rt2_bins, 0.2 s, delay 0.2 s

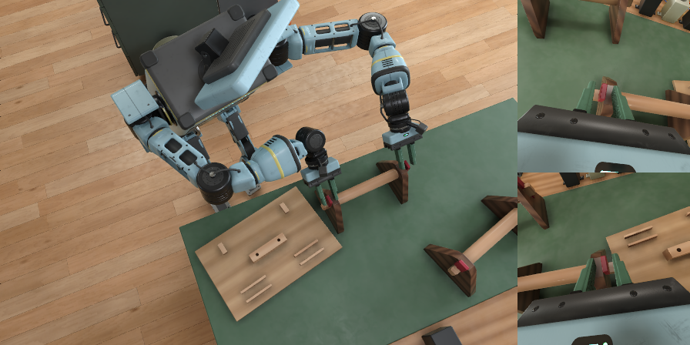R 582 103 146, 71 -11 -69, -15 -99 0, 30. L 630 385 147, 70 -13 -70, -18 -98 0, 30. Base. Camera 837 -287 1331, -35 20 -91, 56 83 -4

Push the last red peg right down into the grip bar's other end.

0 125 128 136 128 128 128 185 125 128 137 128 128 128 185 128 128 128
